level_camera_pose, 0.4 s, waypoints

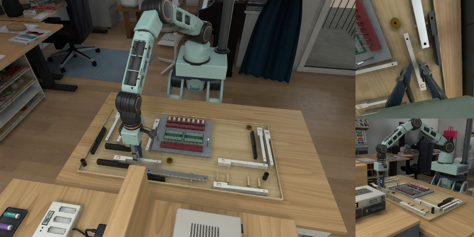R -159 735 571, -1 100 -1, -14 -1 -99, 24. Base. Camera 779, 0 68 74, 100 0 0
R460684393499600499486499401024 B500500500

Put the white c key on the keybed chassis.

R460684393500600500486500401024
